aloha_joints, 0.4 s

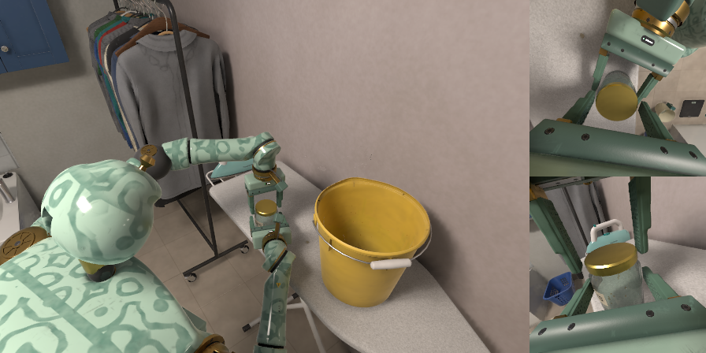R joints 31 -3 -21 103 -163 50 -37, 623 23 876, 74 64 -18, 66 -75 1, 83. L joints 116 2 -103 54 -106 105 -111, 622 22 928, 1 1 -100, -78 63 0, 77. Torso joints 210. Camera 1 -381 1576, 68 44 -59, 52 -85 -3
[2.026, 0.036, -1.806, 0.950, -1.857, 1.832, -1.944, 0.70, 0.540, -0.056, -0.373, 1.792, -2.852, 0.874, -0.642, 0.76, 0.210]

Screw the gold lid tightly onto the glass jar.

[2.032, 0.048, -1.807, 0.975, -1.860, 1.820, -1.986, 1.00, 0.563, -0.009, -0.379, 1.786, -2.747, 0.891, -0.678, 1.00, 0.210]
